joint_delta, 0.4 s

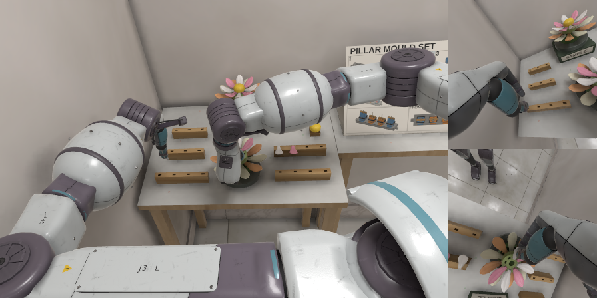R joints 93 -5 -92 84 68 -83 -61, 600 285 109, 65 -23 -73, -60 43 -67, 0, tips 21 42 153, 25 65 155, 9 55 81. L joints 108 78 -104 106 -115 47 -141, 683 480 170, 0 0 -100, -100 0 0, 5, tips 21 -40 153, 24 -76 155, 8 -55 93. Torso joints 525. Base. Camera -100 410 928, 68 -10 -72, -25 -96 -11

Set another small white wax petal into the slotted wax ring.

R500500500500500501499512t500493500i498515499m500500508 L500500500500500500500499t500500500i501501500m500501499 B500500500
